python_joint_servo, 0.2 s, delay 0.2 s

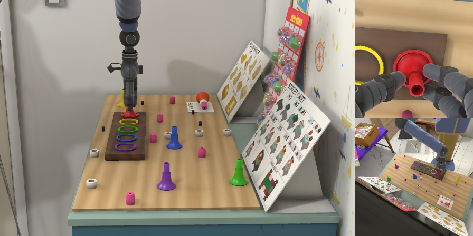R joints 103 21 -121 110 -59 3 99, 679 -16 86, 0 5 -100, 21 98 5, 21, tips 0 -23 177, 15 22 178, -15 18 178. Torso joints 780. Base. Camera 316 -2031 695, 25 92 -31, 96 -26 1
arm.servo_j([1.797, 0.361, -2.107, 1.918, -1.024, 0.046, 1.729])
arm.gripper.move(0.021)
arm.move_thumb(0.000, -0.023, 0.177)
arm.move_index(0.015, 0.022, 0.178)
arm.move_middle(-0.015, 0.018, 0.178)
torso.move(0.780)
base.move(0.000, 0.000, 0.000)

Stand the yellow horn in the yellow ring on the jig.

arm.servo_j([1.855, 0.338, -2.069, 1.927, -1.055, 0.110, 1.769])
arm.gripper.move(0.041)
arm.move_thumb(0.000, -0.032, 0.177)
arm.move_index(0.015, 0.032, 0.178)
arm.move_middle(-0.015, 0.031, 0.178)
